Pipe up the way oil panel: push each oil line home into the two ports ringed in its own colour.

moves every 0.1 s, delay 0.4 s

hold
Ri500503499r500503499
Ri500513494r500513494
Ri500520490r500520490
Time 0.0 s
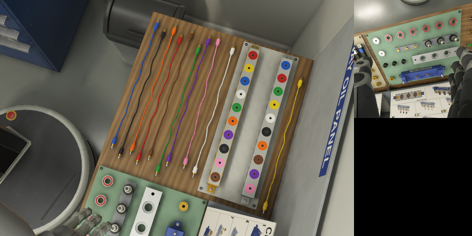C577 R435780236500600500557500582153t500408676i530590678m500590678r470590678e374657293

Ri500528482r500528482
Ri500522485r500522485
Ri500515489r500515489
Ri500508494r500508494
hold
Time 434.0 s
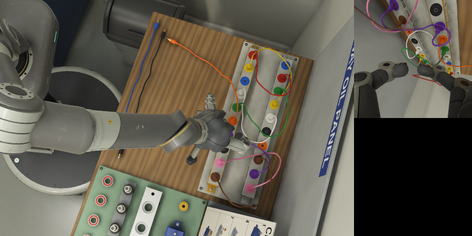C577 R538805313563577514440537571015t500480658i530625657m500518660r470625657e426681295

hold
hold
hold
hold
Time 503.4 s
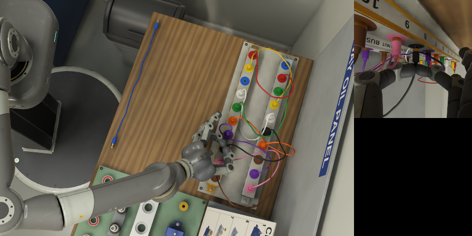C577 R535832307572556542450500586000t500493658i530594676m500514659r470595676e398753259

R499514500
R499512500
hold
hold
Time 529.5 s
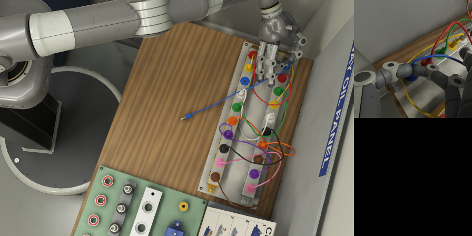C577 R587834373539563433417494445000t500487658i530595676m500507660r470595676e482749375

hold
hold
hold
hold
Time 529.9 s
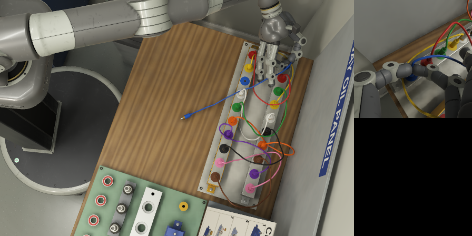C577 R587834373539563433417494445000t500487658i530595676m500507660r470595676e482749375

hold
hold
hold
hold
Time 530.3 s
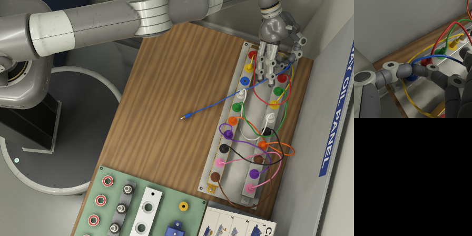C577 R587834373539563433417494445000t500487658i530595676m500507660r470595676e482749375

hold
hold
hold
hold
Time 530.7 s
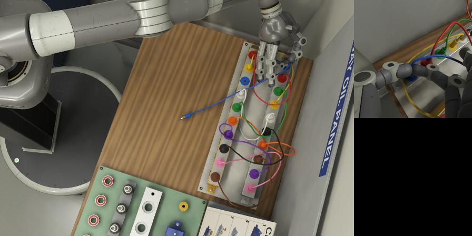C577 R587834373539563433417494445000t500487658i530595676m500507660r470595676e482749375

hold
hold
hold
hold
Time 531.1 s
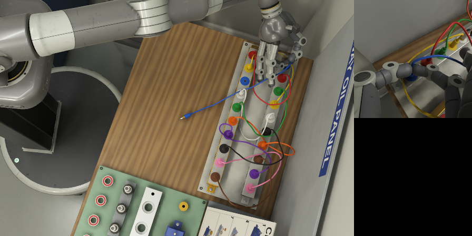C577 R587834373539563433417494445000t500487658i530595676m500507660r470595676e482749375

hold
hold
hold
hold
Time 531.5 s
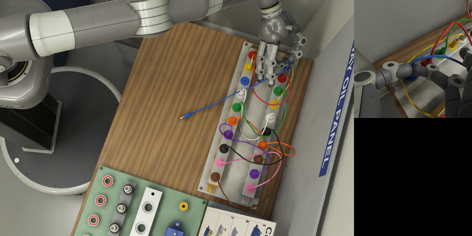C577 R587834373539563433417494445000t500487658i530595676m500507660r470595676e482749375

hold
R499506501
R499502501t500509495
Rt500506496i500508497m500491494r500508497
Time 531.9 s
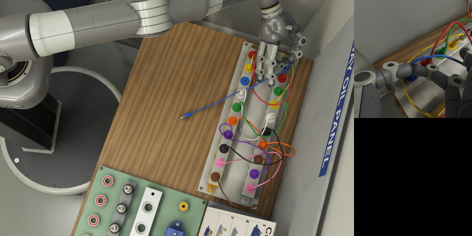C577 R587834373539563433417494445000t500487658i530595676m500507660r470595676e482749375

Rt500499499i500516492m500502498r500519490
R499501501t500494500i500522487m500510500r500523486
Rt500493501i500520486m500511501r500519487
R500501500t500493501i500515488m500511502r500514489
Rt500494501i500509492m500505501r500511491
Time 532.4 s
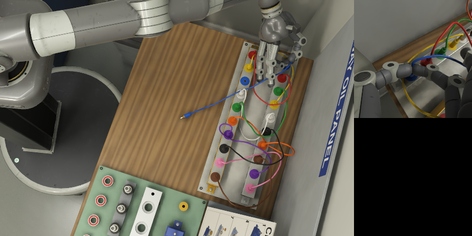C577 R587834373539564433417493445000t500486657i530605671m500509659r470606670e482749375

Rt500498500i500505496m500501500r500508493
Rr500506495
Rt500501500
R500498500m500499500
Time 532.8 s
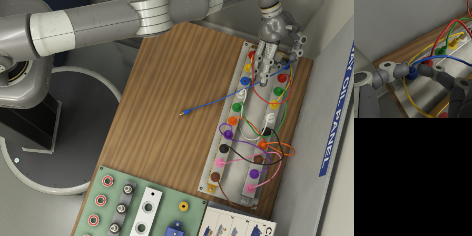C577 R587834374538564433417493445016t500480658i530622658m500519660r470623658e482749375

R499493504501500500500
R498487509503500499500r500501499
R501481514508500498500r500501499
R504477518512500497500r500500499
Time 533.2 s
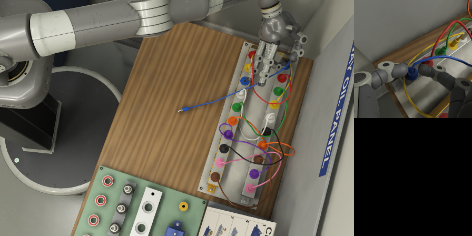C577 R587834374539564434417493445016t500479658i530625657m500518660r470627655e482749375

R505473519515500496500
R505471519516500496500e500470479
R505467518516500496500r500502498
R505467516516500496500r500503497
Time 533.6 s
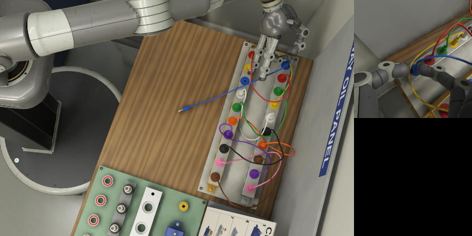C577 R588825381542571443417505445015t500480658i530625657m500518660r470625657e482739372

R505465517515500496500r500503497
R504466516512500497500r500504496
R503473513509500498500r500503497
R503483509506500499500
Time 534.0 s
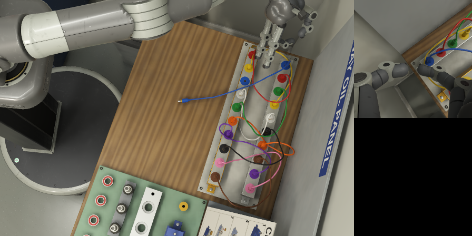C577 R590811389547579461418524448015t500480658i530625657m500518660r470621660e481726363

R502492504
R501498500r500503497
hold
hold
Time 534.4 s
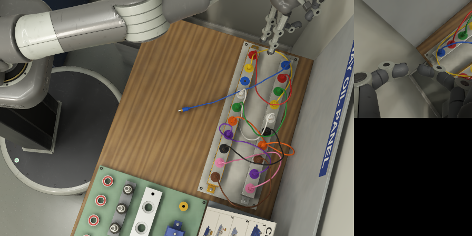C577 R592801394550582470419532452015t500480658i530625657m500518660r470621661e479718360

Rr500503497
hold
Rr500503497
Rr500506494
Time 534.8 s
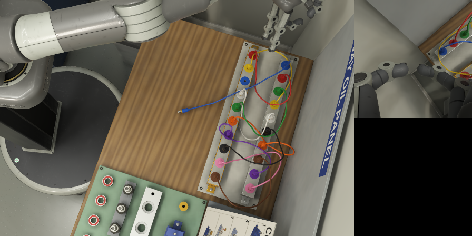C577 R592800395550582471419532452015t500480658i530625657m500518660r470619662e479718360

hold
hold
hold
hold
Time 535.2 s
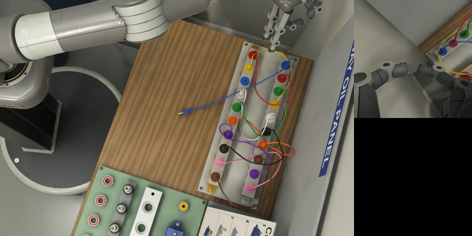C577 R592800394550582471419532452015t500480658i530625657m500518660r470618663e479718360

hold
hold
hold
hold
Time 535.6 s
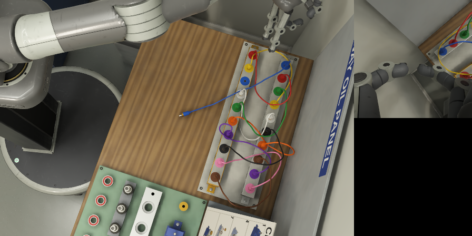C577 R592800394550582471419532452015t500480658i530625657m500518660r470619662e479718360

hold
hold
hold
hold
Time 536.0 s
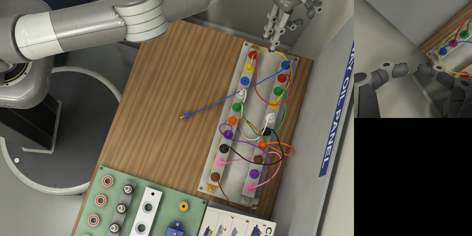C577 R592800394550582471419532452015t500480658i530625657m500518660r470619662e479718360

hold
hold
hold
hold
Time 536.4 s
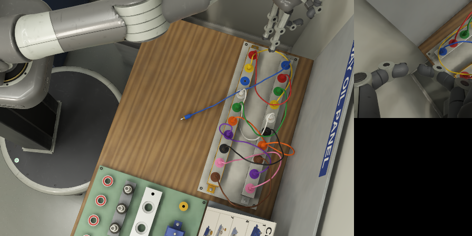C577 R592800394550582471419532452015t500480658i530625657m500518660r470619662e479718360

hold
hold
hold
hold
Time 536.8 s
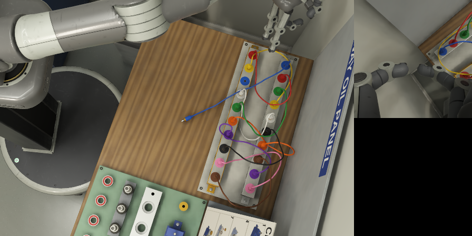C577 R592800394550582471419532452015t500480658i530625657m500518660r470619662e479718360

hold
hold
hold
hold
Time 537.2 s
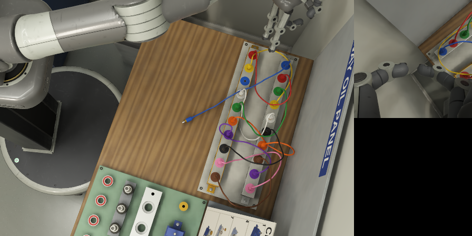C577 R592800394550582471419532452015t500480658i530625657m500518660r470619662e479718360

hold
hold
hold
hold
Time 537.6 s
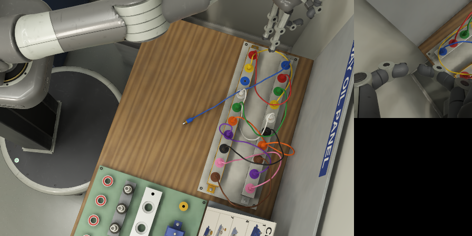C577 R592800394550582471419532452015t500480658i530625657m500518660r470619662e479718360

hold
hold
hold
hold
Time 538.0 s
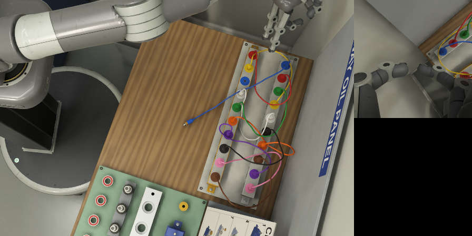C577 R592800394550582471419532452015t500480658i530625657m500518660r470619662e479718360

R494500496502503501500
R487500491503507502500
R481500485504511502500
R477500483506514503500
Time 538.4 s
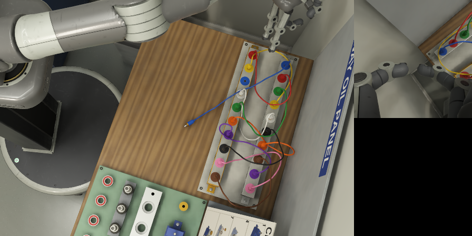C577 R592800394549582471418532452015t500480658i530625657m500518660r470619662e479718360

R474500481506515505500
R473500480506516505500
R474501480507516505500
R474501480507516505500e494490482
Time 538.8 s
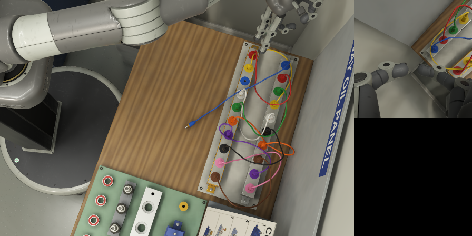C577 R584801389543585469411533467015t500480658i530625657m500518660r470619662e478713355

R473500480506516505500e494490482
R473501480506516505500
R473500480507516505500
R473501480507516506500
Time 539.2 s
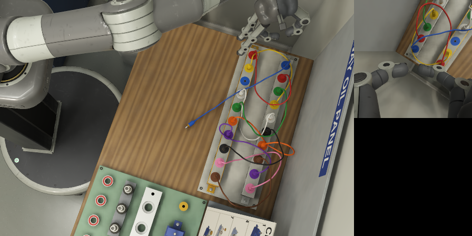C577 R572801380530591469405529493015t500480658i530625657m500518660r470619662e475707347

R473500479506516505500
R473501479506516505500
R473500479507516505500
R473501479507516505500
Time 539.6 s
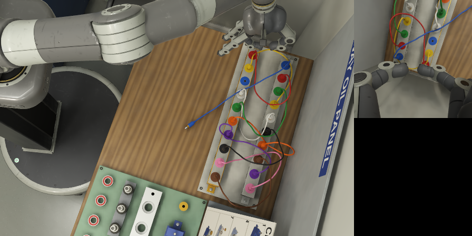C577 R558802370515595474405521522015t500480658i530625657m500518660r470619662e471701339

R473502479507516505500
R473503479507516505500e488494477
R471506478507516505500
R470511476507515505500e486499470
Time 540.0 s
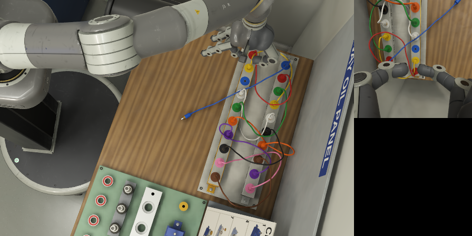C577 R547802362505598481411513544015t500480658i530625657m500518660r470619662e465695331

R468517476506515505500e487506465
R468523476506514505500
R470528477505512504500
R471533478504510503500
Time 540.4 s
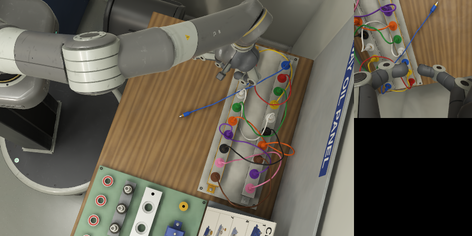C577 R532806352494600492426501567015t500480658i530625657m500518660r470619662e458692319

R473534481504508503500
R476531482503507502500
R482524486502506501500e495510484
R488516491502504501500
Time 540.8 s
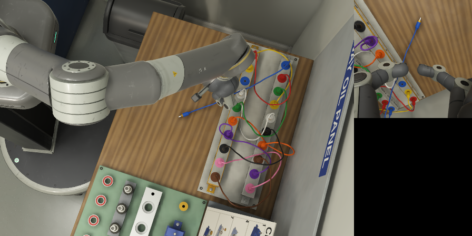C577 R519817343489599500438493578015t500480658i530625657m500518660r470619662e453694307

R494507496
hold
hold
hold
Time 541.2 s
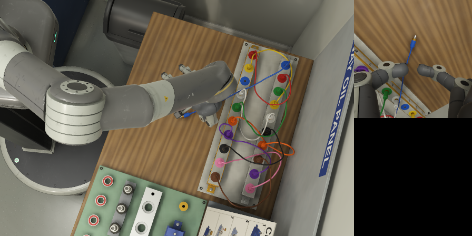C577 R511829337486599506446488583015t500480658i530625657m500518660r470619662e450699300

hold
hold
R500500500
hold
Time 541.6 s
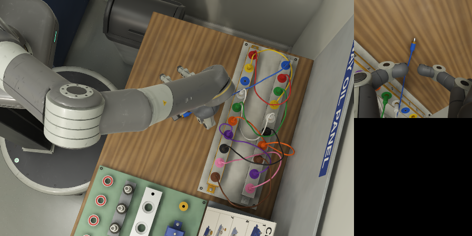C577 R511829337486599506446488583015t500480658i530625657m500518660r470619662e450699300

hold
hold
hold
hold
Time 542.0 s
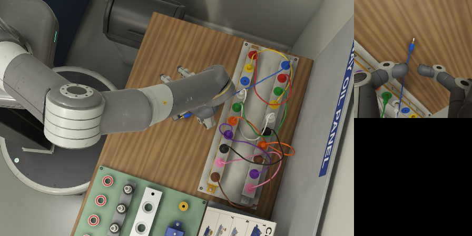C577 R511829337486599506446488583015t500480658i530625657m500518660r470619662e450699300

hold
hold
hold
hold
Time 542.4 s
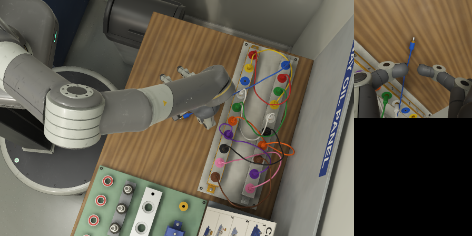C577 R511829337486599506446488583015t500480658i530625657m500518660r470619662e450699300

R500510501
R499520501500499500500
R499529501
R500533502500499500500
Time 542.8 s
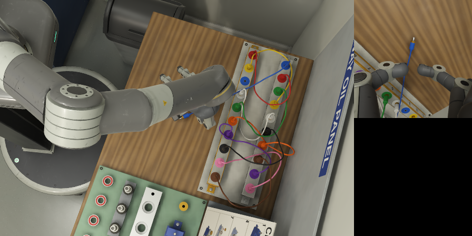C577 R511829337486599506446488583015t500480658i530625657m500518660r470619662e450699300

R499531502
R499525501499499499500
R499519501e506513499
R500513500
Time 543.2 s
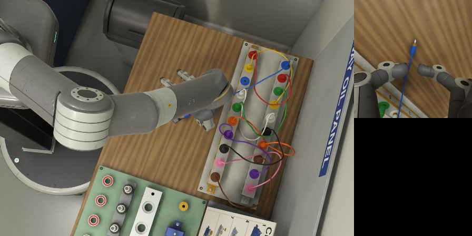C577 R510841337486599506445487582015t500480658i530625657m500518660r470619662e455706300

R500506499
R500502500
hold
Rt500502502m500496500
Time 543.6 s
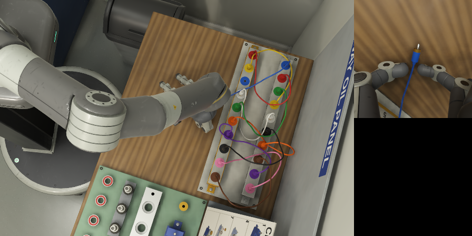C577 R510850338486599505444488582015t500480657i530625657m500518660r470619662e458712300

Rt500503501m500495500
Rt500503501m500495500
R499501501501500501500t500503501m500495500
Rt500503501m500495500
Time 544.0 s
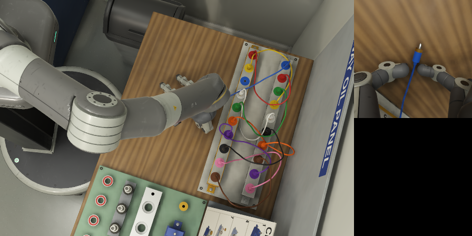C577 R510850337487599504444489582013t500481657i530625657m500517660r470619662e458712300

Rt500503501m500495500
Rt500503501m500495500
Rt500503501m500495500
Rt500504500m500494499
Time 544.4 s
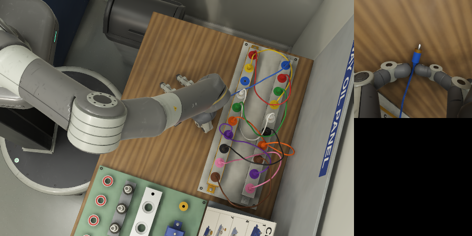C577 R510850338486599505444488582002t500485657i530625657m500510660r470619662e458712300

Rt500504500m500494499
Rt500502499i500499501m500495497r500505495
Rt500505497i500494505m500489493r500502498
Rt500508495i500493506m500484490r500498501
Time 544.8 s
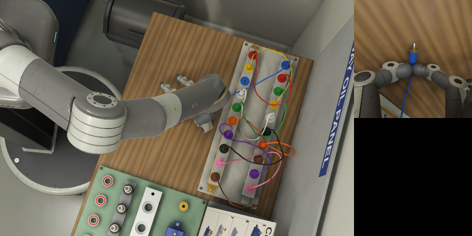C577 R510850338486599505444488582000t500487658i530625657m500508662r470619662e458712300

Rt500509495i500493506m500483489r500495504
Ri500492506m500484490r500495504
R499500500i500492506r500497502
R500498500i500492506r500497502
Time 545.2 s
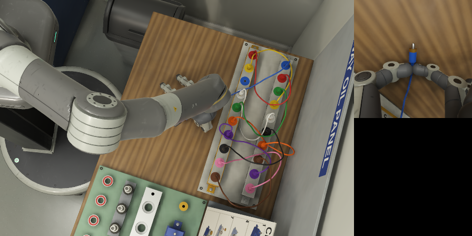C577 R510850338486599505444488582000t500488657i530620661m500507661r470615665e458712300

R500493500t500507497i500492505m500487492
R500488500t500504498i500492505m500491494r500496502
R499483500t500502499m500494496r500498501
R499479500i500496502
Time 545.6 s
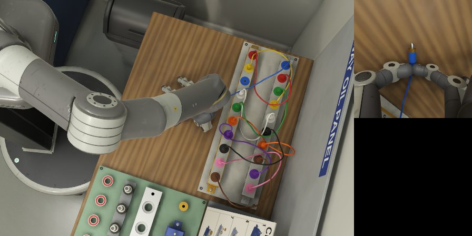C577 R510849338486599505444488582000t500488657i530611668m500507661r470610669e458712300

R500479500i500498501r500499500
R500482500t500503499m500493496r500499500
R500490500t500504498i500498501m500492495r500498501
Ri500496502r500495503
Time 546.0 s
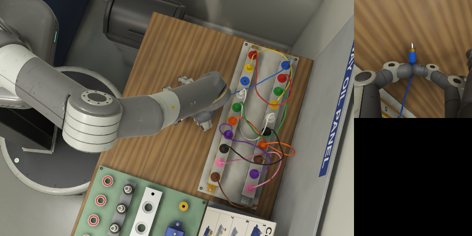C577 R510841338486599505444488582000t500488658i530603672m500507661r470607671e456707300

R501500500i500495502r500493504
Ri500495502
Ri500495502r500496502
Rr500497501
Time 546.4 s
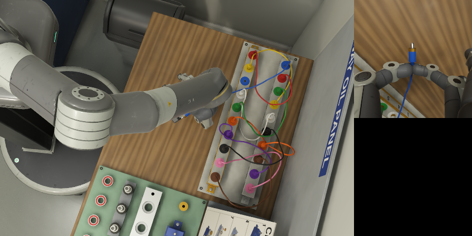C577 R510838338486599505444488582000t500488658i530601674m500507661r470603672e454704300

R501496503501500498500
R504488509502500495500r500497501
R507478516504501492500
R509470522506501489500r500498501e481480495
R511465525508501487500
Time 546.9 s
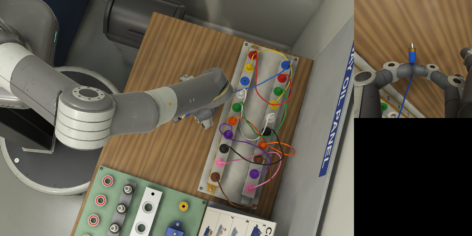C577 R510838338486599505444488582000t500488658i530596676m500507661r470597675e453703300

R512464527509501485500m500491495
R513464527508501485500t500505497m500490493
R514465527508501485500t500506497m500488493
R516469525509501485500t500505497i500499501m500490493
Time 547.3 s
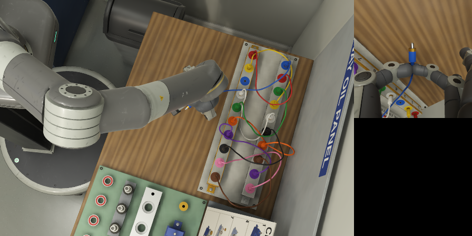C577 R515825347503599514443490582000t500488658i530595676m500507661r470595676e446695299

R518473522509501485500t500503499i500502499m500493496r500503498
R521479519509501485500i500508496r500509496
R525485516509502485500i500512494r500512494
R528494511509502485500i500513493r500512493
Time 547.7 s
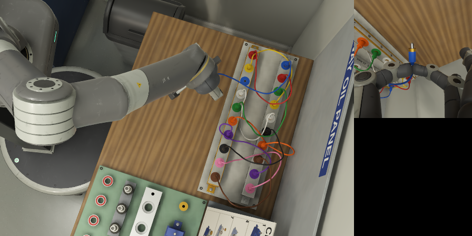C577 R522809360526593525443494582000t500488657i530595676m500507661r470594676e437685300

R532503505509501484500i500510494r500509494
R535511501509501484500i500506496r500507495
R537518497508501485500
R535523494506501487500t500504498i500501500m500492495r500501500
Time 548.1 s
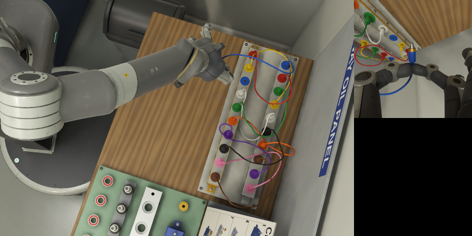C577 R533802367547581535444496583000t500488658i530606671m500507661r470605671e437683303

R529527493505501489500i500498501m500491494r500499501
R522527494504502492500t500505497i500497502m500490494r500497502
R514527497502501495500i500496502m500490493r500496503
R507526499501501497500t500506497i500496502m500489493r500495503
